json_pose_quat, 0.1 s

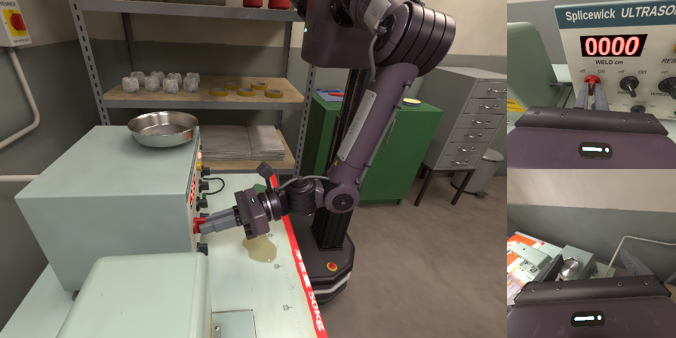R 488 72 633, 75 53 -40, 54 -84 -11, 110. L 466 544 134, 96 12 -24, 9 -99 -13, 11. Camera 427 937 503, -11 -85 -51, -99 11 5
{"right": {"position": [0.488, 0.072, 0.633], "rotation": [0.197, -0.809, -0.207, -0.514], "gripper": 0.110}, "left": {"position": [0.466, 0.544, 0.134], "rotation": [0.079, -0.788, 0.005, -0.610], "gripper": 0.011}}

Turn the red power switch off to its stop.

{"right": {"position": [0.488, 0.072, 0.632]}, "left": {"position": [0.465, 0.543, 0.134], "rotation": [-0.022, -0.776, -0.129, -0.617], "gripper": 0.007}}
